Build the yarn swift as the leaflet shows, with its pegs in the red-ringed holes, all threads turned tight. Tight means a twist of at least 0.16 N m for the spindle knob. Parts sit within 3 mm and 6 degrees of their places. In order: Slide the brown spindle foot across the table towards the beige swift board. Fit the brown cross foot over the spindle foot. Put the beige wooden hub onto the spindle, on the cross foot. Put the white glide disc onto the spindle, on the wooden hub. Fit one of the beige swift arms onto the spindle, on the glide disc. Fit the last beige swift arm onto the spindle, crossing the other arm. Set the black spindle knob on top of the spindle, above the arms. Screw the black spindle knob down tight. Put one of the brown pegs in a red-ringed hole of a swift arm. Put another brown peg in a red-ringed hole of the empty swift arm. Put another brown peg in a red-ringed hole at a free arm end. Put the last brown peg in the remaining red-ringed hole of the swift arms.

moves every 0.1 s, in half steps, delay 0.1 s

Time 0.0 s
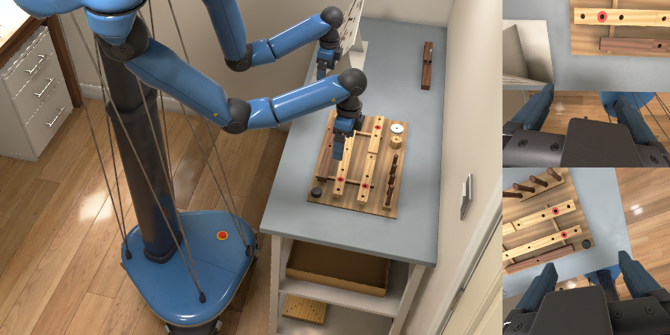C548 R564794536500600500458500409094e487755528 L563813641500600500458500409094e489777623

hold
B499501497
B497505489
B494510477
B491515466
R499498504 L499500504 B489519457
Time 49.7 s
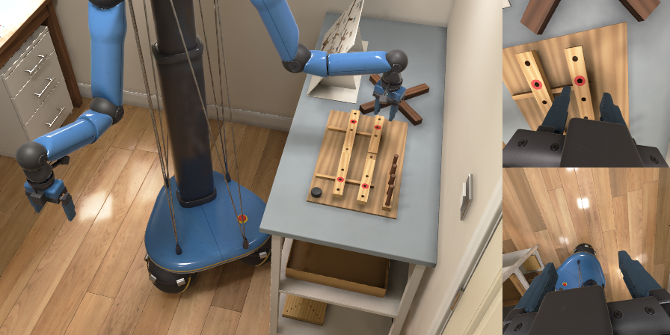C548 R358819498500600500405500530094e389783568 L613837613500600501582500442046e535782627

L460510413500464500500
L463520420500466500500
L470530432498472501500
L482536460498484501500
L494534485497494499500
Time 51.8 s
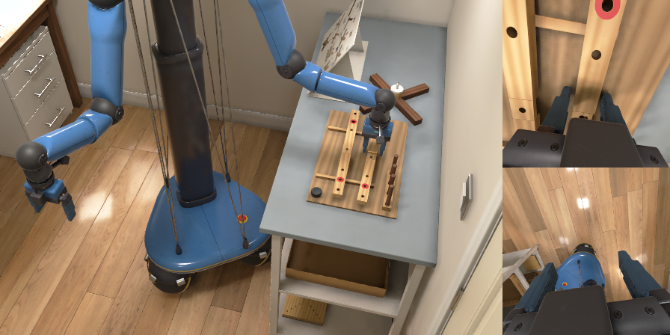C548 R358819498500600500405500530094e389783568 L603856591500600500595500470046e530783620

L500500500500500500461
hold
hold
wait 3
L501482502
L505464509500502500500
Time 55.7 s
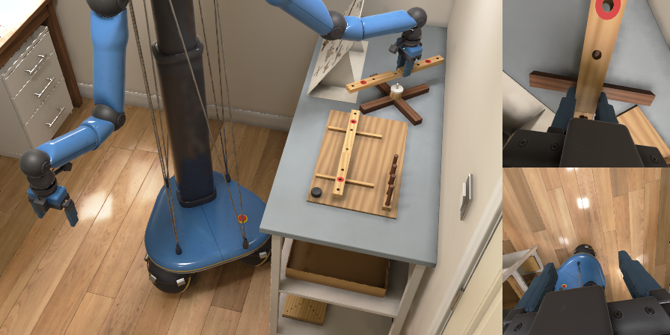C548 R358826498500600500405500530094e389790568 L641835673500600500542500409031e565767651

hold
hold
hold
L506502486
L512506471
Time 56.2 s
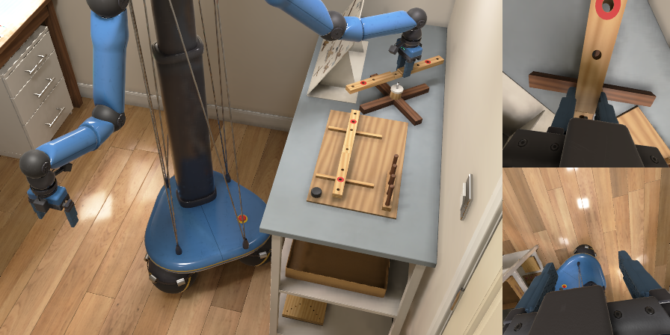C548 R358826498500600500405500530094e389790568 L641835673500600500542500409031e565767651

L511514474
L508522480
L504524491
L499524498
L499526498
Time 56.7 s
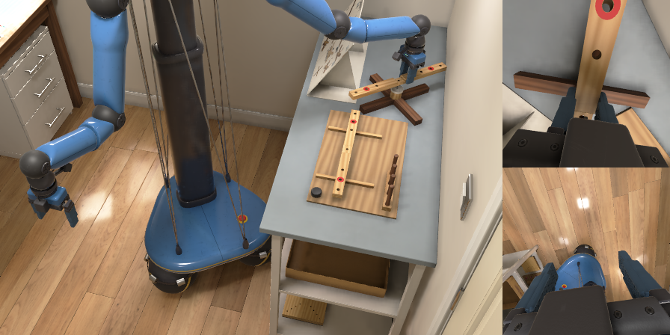C548 R357827498500600500405500530094e389790568 L644838668499600500542500409031e568764649

hold
hold
R504498500
hold
L498498501
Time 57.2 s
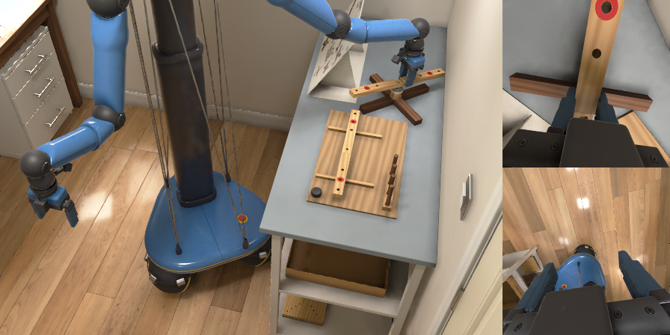C548 R358827498500600500405500530094e389791568 L644842667499600500542500409031e568764649

L498488501
L498484501
L498490501
R500500500
L500504500
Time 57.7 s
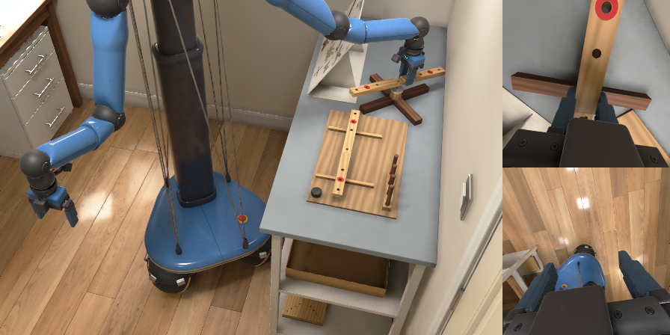C548 R358827499500600500405500530094e389791568 L643840668500600500542500409031e567765648

L500510500
L500506500
hold
hold
L498512501
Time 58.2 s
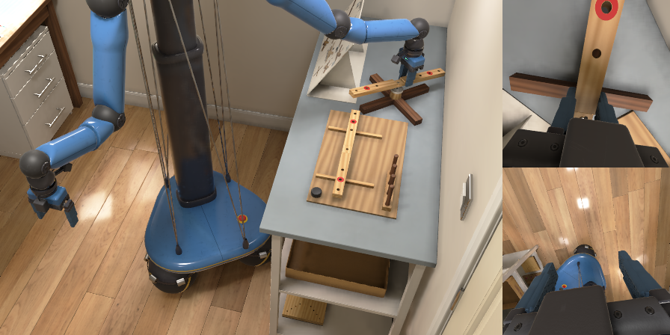C548 R357827499500600500405500530094e389791568 L643841668500600500542500409031e568764649

L498520501
L498522501
L500512500500500500513
hold
L500498500
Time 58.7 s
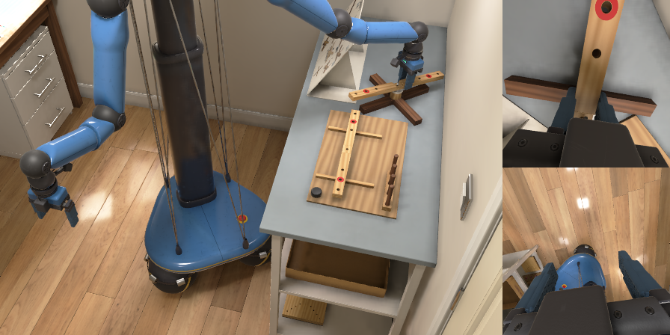C548 R358827499500600500405500530094e389791568 L643845668500600500542500409031e569764649

hold
hold
hold
L500498500
L499482498
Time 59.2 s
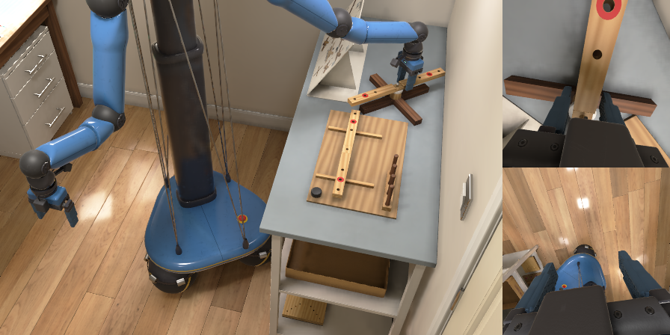C548 R357827499500600500405500530094e389791568 L643845668500600500542500409044e569763649

L496462497500502500500
L488452486500512500500
L476452472500524500500
L467470458500532500500
L464492451501536502500
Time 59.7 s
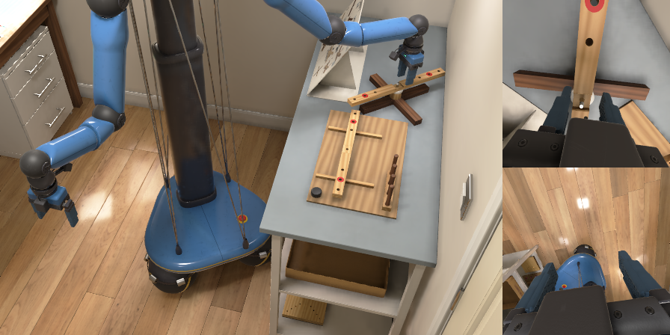C548 R358827499500600500405500530094e389791568 L641835664500600500533500406044e563770646

L463504449501538502500
L464506451498538501500
L462504452498536501500
L461502450500536500500
L464502451500538500500
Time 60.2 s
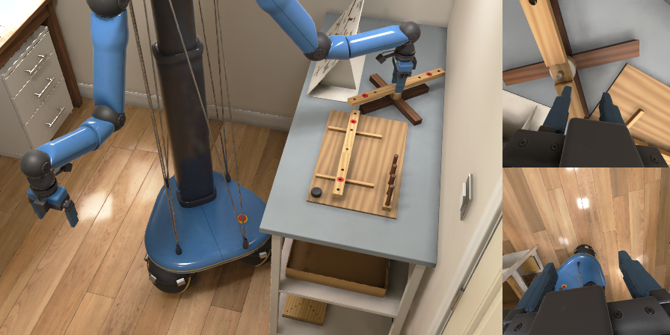C548 R358827498500600500405500530094e389791568 L630835651500600500499500400044e551780639

L464504451500538500500
L463504449501538502500
L462504452499536503500
L465502453498536501500
L464502451500538500500
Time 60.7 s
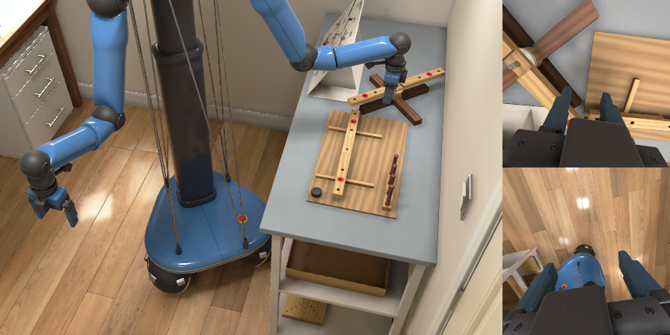C548 R358827498500600500405500530094e389791568 L620836637500600500463500407044e541786634

L463504449500538500500
L462504452498536501500
L462502452498536501500
L464502451500538500500
L464504451500538500500
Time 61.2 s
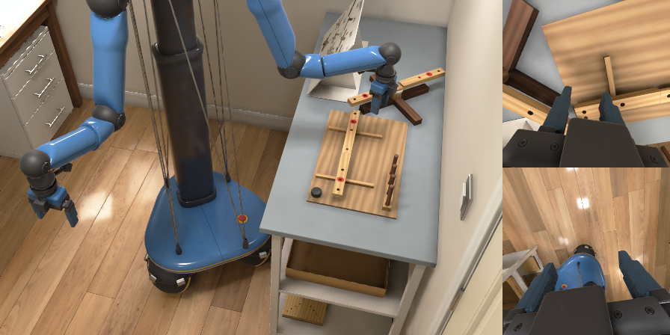C548 R358827498500600500405500530094e389791568 L609836623500600500432500426044e531790630

L464504451500536500500
L464502451500536500500
L462502452498538501500
L462502452498538501500
L464504451500536500500
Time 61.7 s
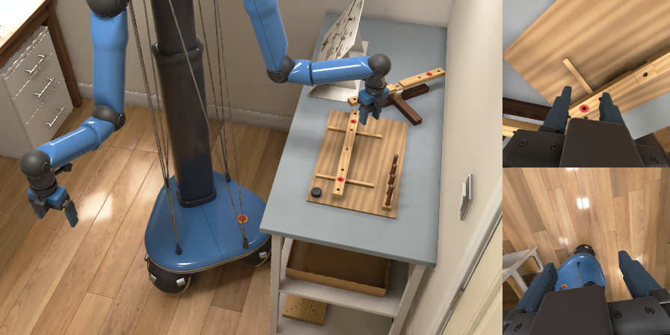C548 R358827498500600500405500530094e389791568 L599837610500600500410500456044e522793627

L464504451500536500500
L464502451499538503500
L464502451499538503500
L464502451500536500500
L462502452500536500500
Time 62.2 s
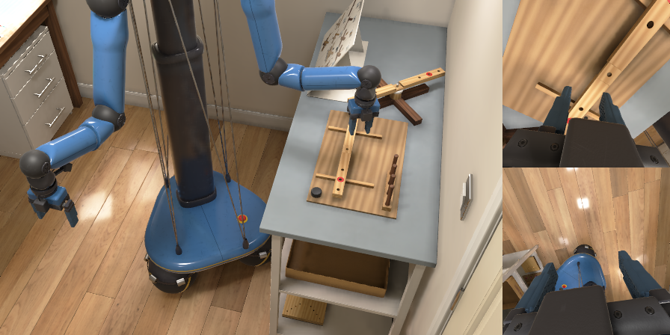C548 R358827499500600500405500530094e389791568 L589838596500600500400500491044e516794626

L462504452498536501500
L466514455498534501500
L471526461500530500500
L481534476500520500500
L493536490
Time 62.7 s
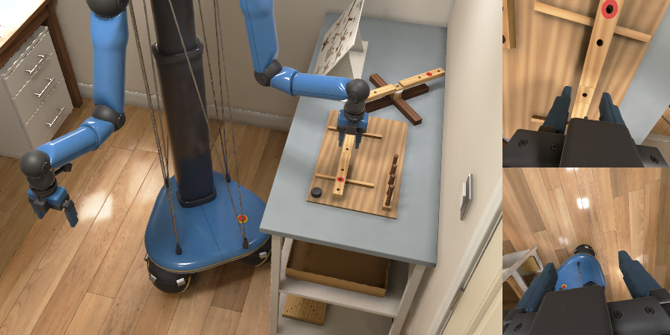C548 R357827499500600500405500530094e389791568 L579841583500600501403500524044e512794626

L499522498
hold
hold
hold
L500510500
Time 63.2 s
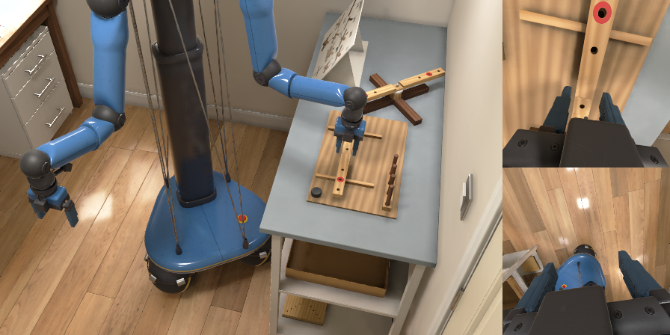C548 R358827499500600500405500530094e389791568 L578846582500600500404500527044e511794626

L500522500
L503532501
L503536501
L500528500
L500520500
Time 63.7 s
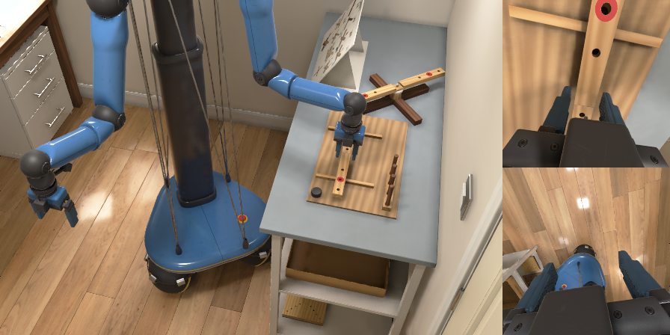C548 R358827499500600500405500530094e389791568 L578853582500600500404499527044e511794626

hold
hold
hold
L500500500500500500460
L500500500500500500460
L500500500500500500460
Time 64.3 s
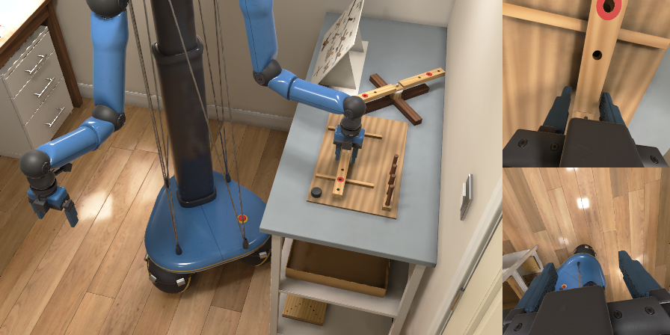C548 R358827499500600500405500530094e389791568 L578856582500600500404500527044e511794626

hold
L500500500500500500465
hold
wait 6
L506490490
L512482476
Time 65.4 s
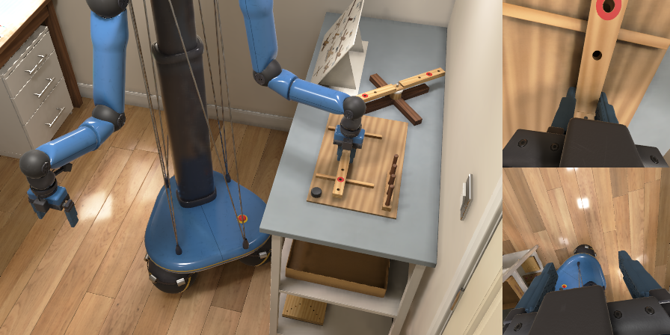C548 R358827499500600500405500530094e389791568 L578856582500600500404500527031e511794626

L521482462
L526478458
L517446471
L507416492
L510402511499498498500
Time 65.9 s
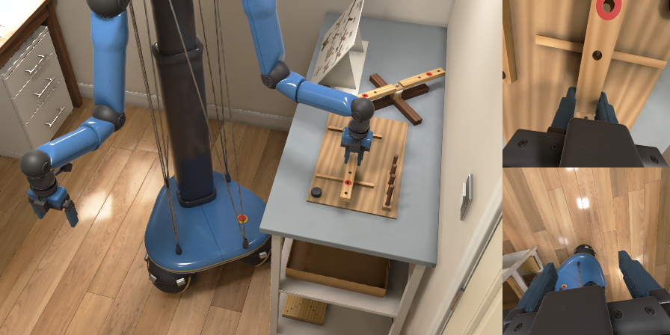C548 R358827498500600500405500530094e389791568 L583848573500600500404500527031e518793620

L523406527500494500500
L544436547501488502500
L565466566501482502500
L572488575500480500500
L575496576500480500500
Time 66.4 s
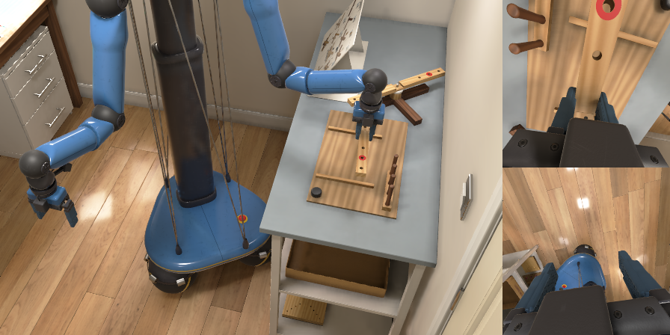C548 R357827499500600500405500530094e389791568 L592828583500600500402500518031e525791620

L574496579502480499500
L571494581502480499500
L565496583502478499500
L563496587502478499500
L555496591502476499500
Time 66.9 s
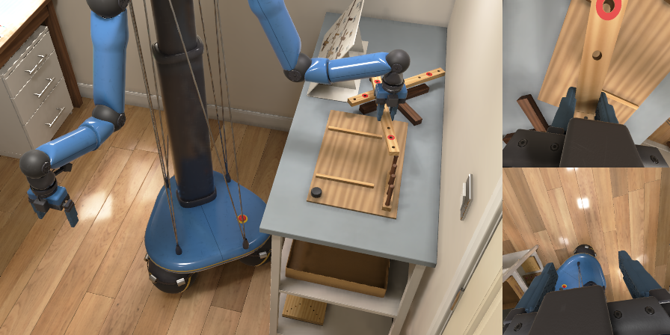C548 R358827499500600500405500530094e389791568 L612827605499600499400499498031e537787623

L550496593501476497500
L543498597501476497500
L536496601502476499500
L532494603502476499500
L529498600500476500500
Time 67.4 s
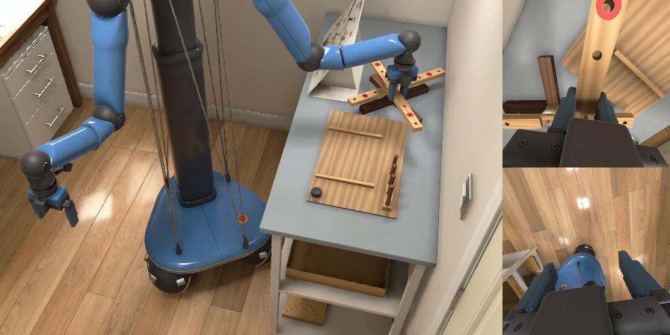C548 R358827499500600500405500530094e389791568 L626827631500600499403500475031e547783632

L525514588500478500500
L521530572502482499500
L513536543502490499500
L504532516
L499520503
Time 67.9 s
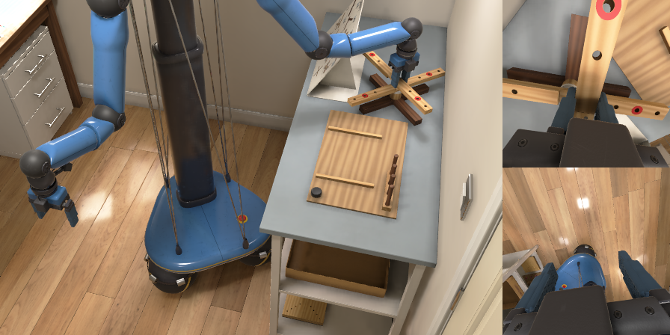C548 R358826499500600500405500530094e389791568 L633832653500600499409499458031e554778640

hold
L499498498
hold
L503498501
L512500505501500502500
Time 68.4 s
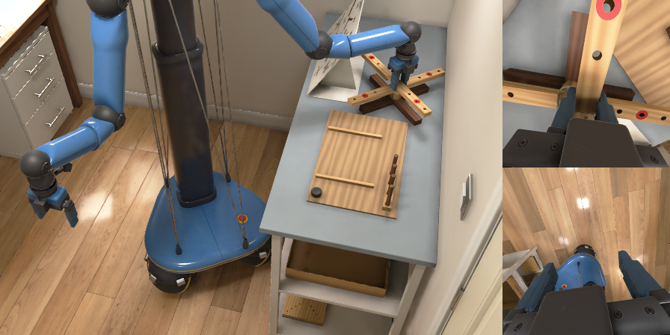C548 R358827498500600500405500530094e389791568 L633835653500600499409500458031e554779640

L523504510
L530508514
L527514513
L515522508
L504526503
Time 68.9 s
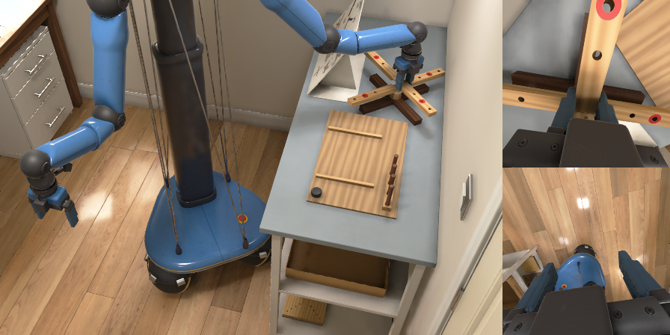C548 R358827499500600500405500530094e389791568 L639838656499600500409499458031e560773642

L500524500
L500520500
L500512500
hold
hold
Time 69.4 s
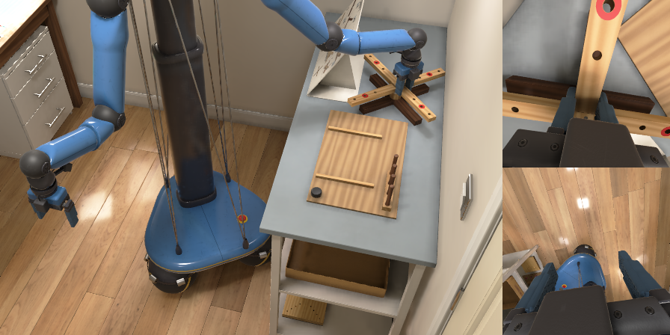C548 R358827498500600500405500530094e389791568 L639844656500600500409500458031e562772643

hold
L500502500
L500508500500500500513
hold
hold
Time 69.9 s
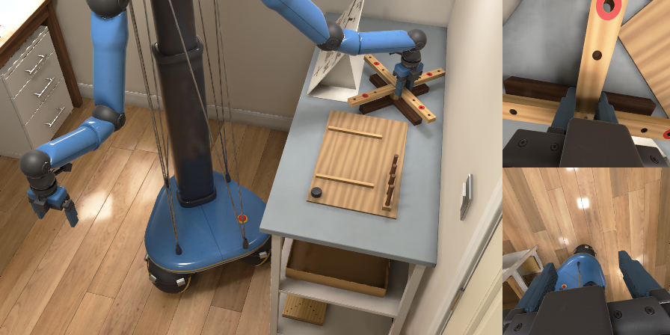C548 R358827499500600500405500530094e389791568 L639845656500600500409499458032e562772643

hold
hold
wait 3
L497502499
hold
hold
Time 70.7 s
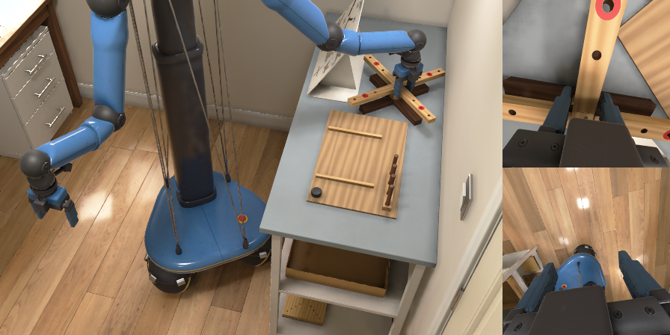C548 R358827499500600500405500530094e389791568 L639845656500600500409499458044e562772643

hold
R500494500 L501494502
R500482500e500484500 L501482502e498486501
R500470500e500468500 L500470500e497470499
R500466500e500462500 L500466500e499464498
R498476501e500472500 L498474501e500472500
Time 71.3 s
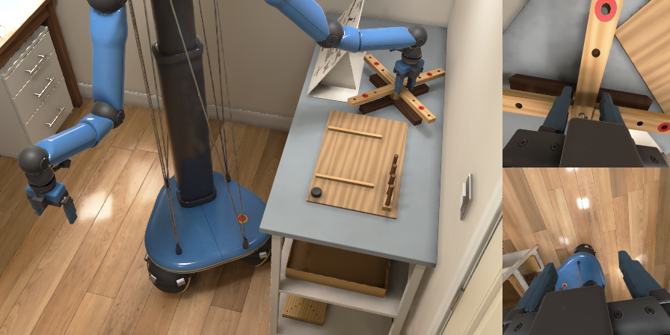C548 R358822498500600500405500530094e389787568 L639841656500600500409500458044e562769643

R498490501e500488500 Le500488500
hold
hold
hold
hold
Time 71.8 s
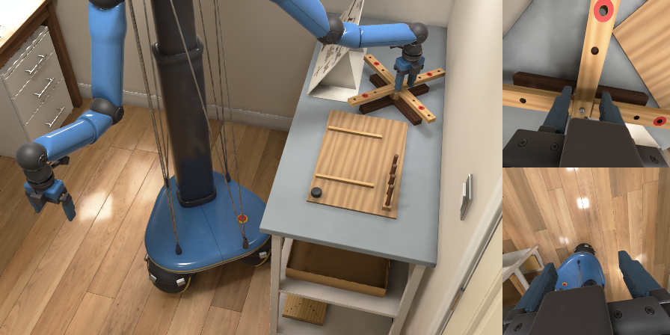C548 R357820499500600500405500530094e389784568 L639838656500600500409500458044e562765643

L495482496500498500500
L488468486500496500504
R500500500 L468478460500490500500
L448494434500482500500
L437502420500480500500
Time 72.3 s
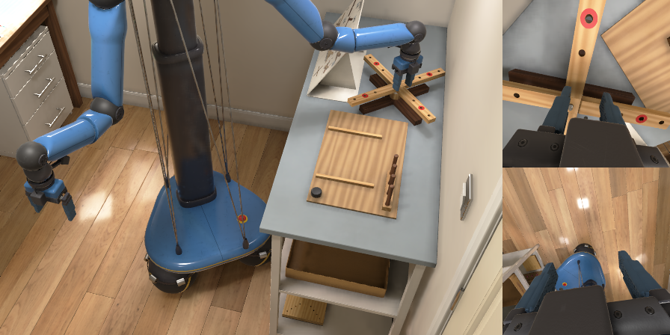C548 R358819499500600500405500530094e389784568 L634834650500600500412500453048e557769640

L433504418500480500500
L432506416500478500500
L432504416500478500500
L433504418499478503500
L433506418499478503500
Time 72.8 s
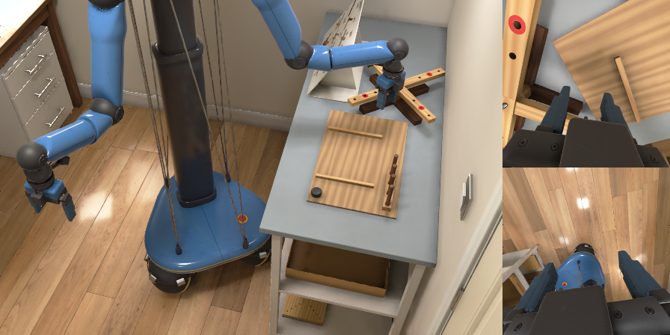C548 R357820499500600500405500530094e389784568 L615835627501600501423501436048e537781631

L434506415498478501500
L434504415498478501500
L432504416498478501500
L433504417500478500500
L433504417500478500500
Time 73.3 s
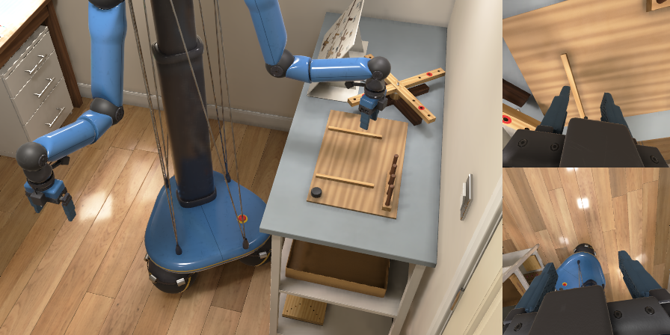C548 R357820498500600500405500530094e389784568 L597836604500600500438500421048e522786627

L434504415498480501500
L435504417498480501500
L433504417498478501500
L434504415498478501500
L434504415498478501500
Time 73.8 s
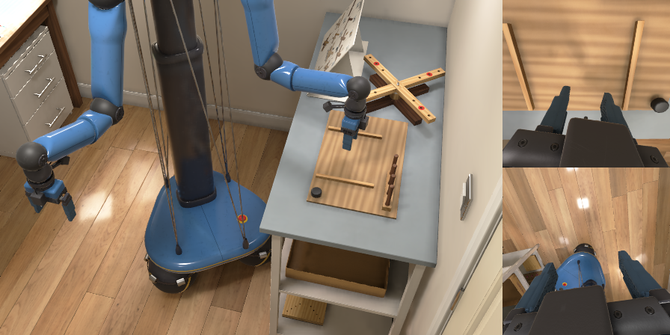C548 R358820499500600500405500530094e389784568 L578837580501600500456501410048e512787625

L434504415498478501500
L434504415498478501500
L434504415498478501500
L435506417499480503500
L440516423498482501500
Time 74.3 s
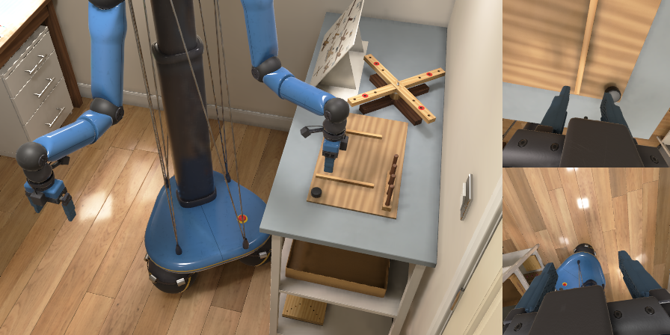C548 R357820499500600500405500530094e389784568 L559838557500600500476501403048e511787621

L451526435498484501500
L471532461498490501500
L489534483
L498522496
hold
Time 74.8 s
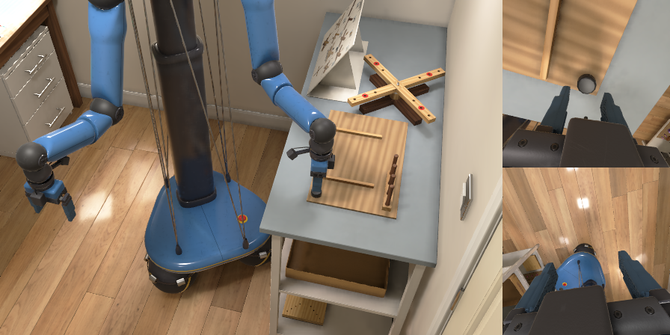C548 R357820498500600500405500530094e389784568 L550846546500600500486500401048e511786616

hold
hold
L500512500
L499528498
L500540500500498500500
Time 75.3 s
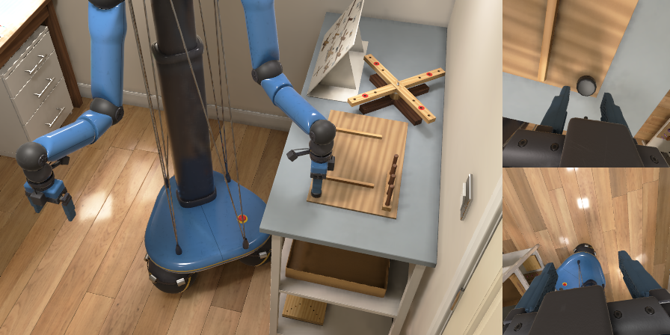C548 R357820499500600500405500530094e389784568 L550848546500600500485500401048e511786616

L500544500
L500536500500500500500
L500524500
L500512500
hold
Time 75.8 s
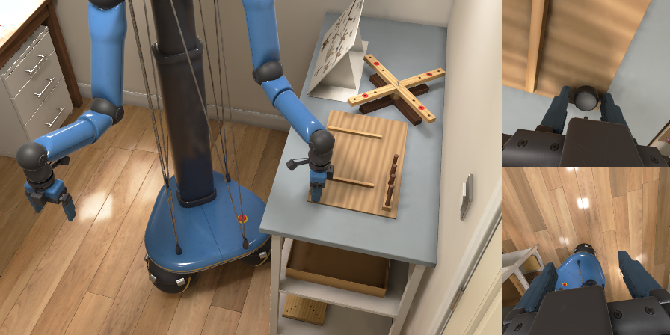C548 R358820499500600500405500530094e389784568 L550858546500600500486500401048e512786615

hold
L500500500500500500460
L500500500500500500460
L500500500500500500460
hold
L500498500500500500464
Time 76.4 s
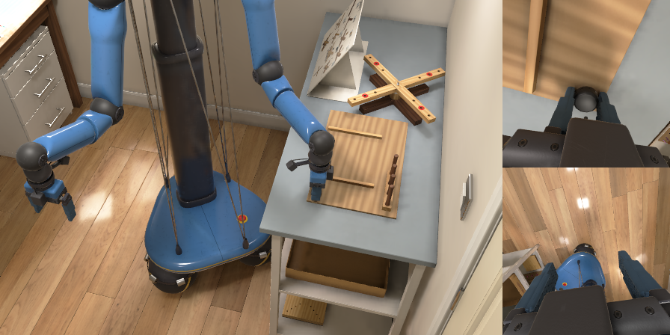C548 R357820499500600500405500530094e389784568 L550858545500600500486500401035e512786615

hold
hold
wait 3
L501482502
L505466509
L522458529
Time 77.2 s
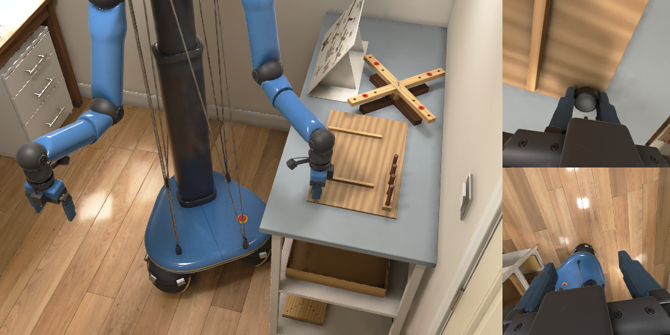C548 R358820498500600500405500530094e389784568 L550855546500600500486500401035e511786615

L538460552
L550470571500498500500
L559478580
L561482583502498499500
L561482583
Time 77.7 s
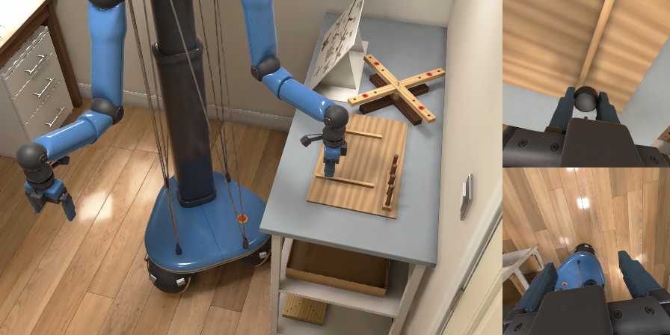C548 R357820499500600500405500530094e389784568 L563846563500600499487499401035e510787623

L561482583502498499500
L561482583
L559482584
L561482583502498499500
L563480583
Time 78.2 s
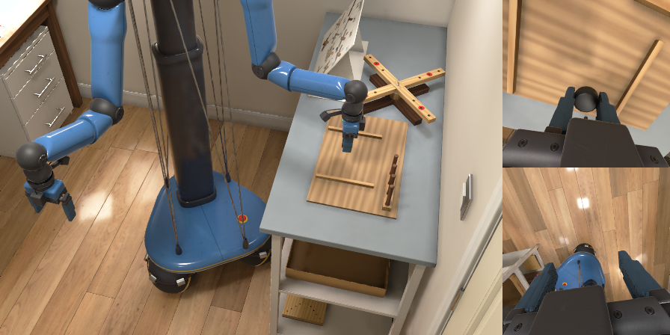C548 R357820498500600500405500530094e389784568 L579841586500600499488499401035e510788627

L563482583
L560482582502498499500
L561482583
L563480583
L561480583502498499500
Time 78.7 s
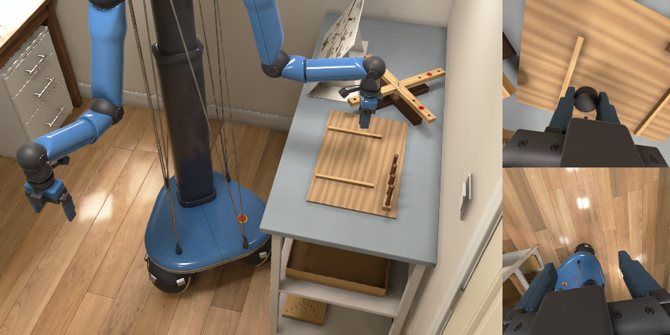C548 R357820498500600500405500530094e389784568 L597836609500600499490499401035e518787628

L561480583
L561482583501498502500
L563482583
L562480581502498499500
L561480583
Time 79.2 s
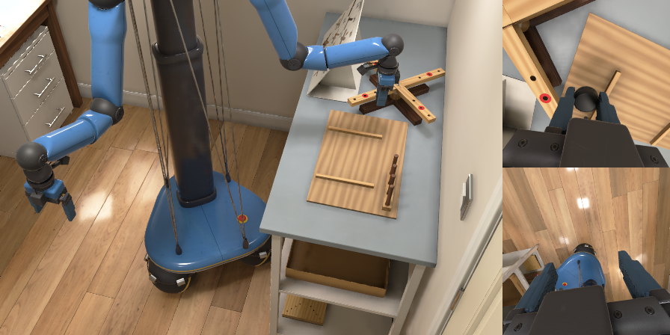C548 R358820499500600500405500530094e389784568 L614831632499600500492500400035e533783631

L561480583
L560480582500498500500
L557480581
L555482577
L552486570501498497500
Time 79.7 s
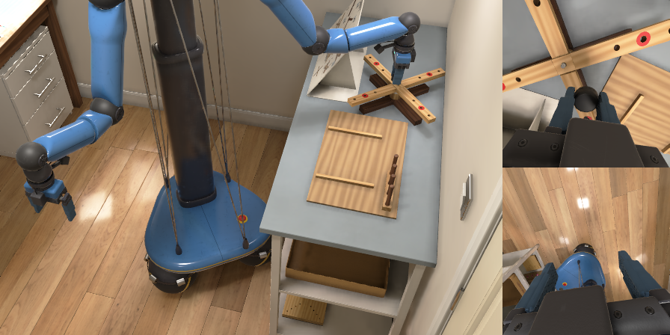C548 R358820499500600500405500530094e389784568 L631826655499600500493500400035e551774640

L535500547
L517512525
L507510510
hold
hold
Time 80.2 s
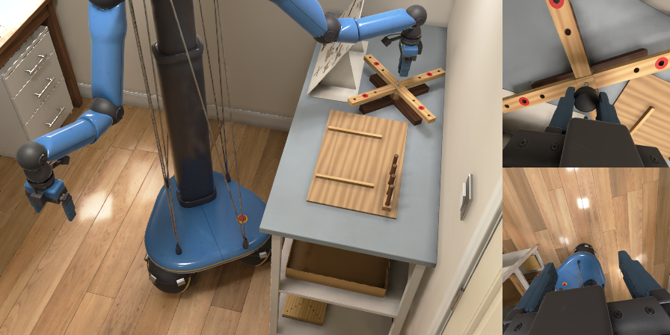C548 R358820499500600500405500530094e389784568 L638827664500600500494500400035e560766646

hold
L494514501
L489528501
L488536499
L492536497
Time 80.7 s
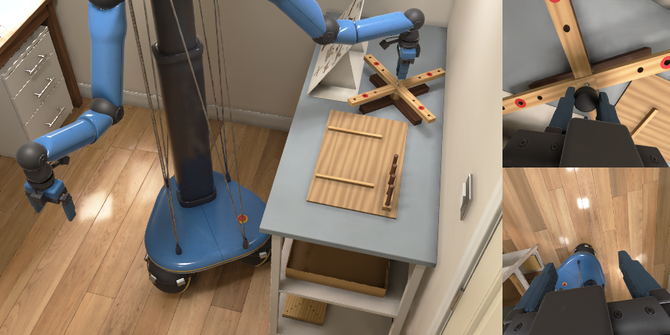C548 R358820499500600500405500530094e389784568 L636831664500600500494500400035e558767646

L495530498
L498524501
L500518500
L500512500
hold
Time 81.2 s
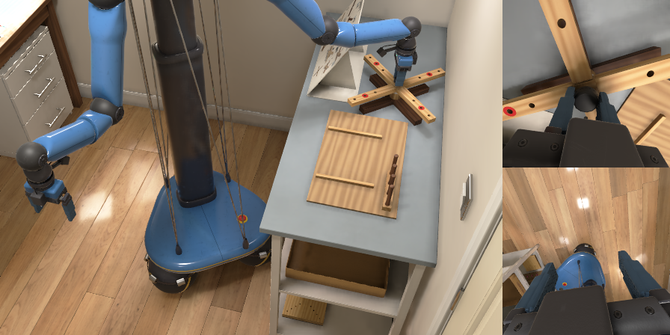C548 R358820499500600500405500530094e389784568 L635838664500600500494500400035e558768645

hold
hold
L500502500500522500500
L500502500501548502500
L500502500500572500500
L498502501498590501500
